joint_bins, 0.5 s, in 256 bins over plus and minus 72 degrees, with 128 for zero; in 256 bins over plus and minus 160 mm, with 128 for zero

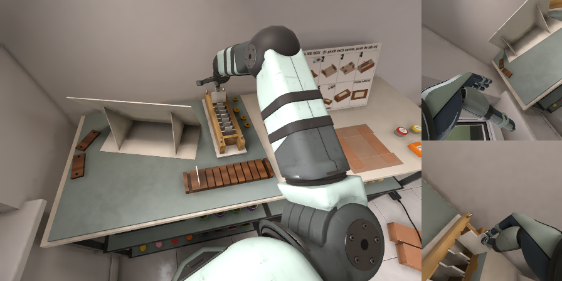R joints 122 15 -2 71 18 -6 1, 665 -406 174, 6 -12 -99, 88 -46 11, 0, tips 14 33 104, 15 44 106, 5 37 52, -8 36 47. L joints 162 -11 -64 124 -63 -23 -30, 390 342 351, -1 0 -100, -97 25 1, 81, tips 13 10 103, 18 -89 104, 3 -89 105, -11 -90 102. Torso joints 749. Base. Head -31 53. Camera 118 -38 673, 51 -31 -80, -51 -86 0

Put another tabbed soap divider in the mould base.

127 128 128 128 127 129 127 0 128 128 128 128 128 128 128 128 128 128 128 128 128 128 128 128 128 128 128 255 128 128 128 128 128 128 128 128 128 128 128 128 128 128 128 128 128 128
